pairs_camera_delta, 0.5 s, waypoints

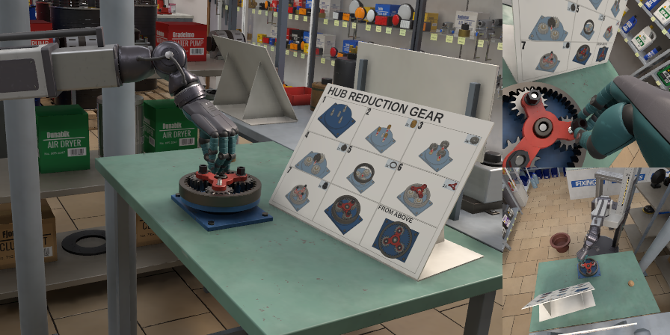R -66 -5 1231, -5 95 30, 88 18 -44, 8, tips 15 36 121, 22 62 123, 4 55 123, -12 55 119, -28 57 107. Base. Camera 480, 5 -95 -30

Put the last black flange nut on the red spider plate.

position x=+1 y=+7 z=+0 rotation rx=-0.2 ry=+0.1 rz=-0.2 grip=-8 thumb thumb_x=+2 thumb_y=+13 thumb_z=-5 index index_x=-1 index_y=-9 index_z=-3 middle middle_x=+0 middle_y=-5 middle_z=-3 ring ring_x=+0 ring_y=+0 ring_z=+0 little little_x=+0 little_y=+0 little_z=+0 | base forward=+0 left=+0 turn_left=+0.0
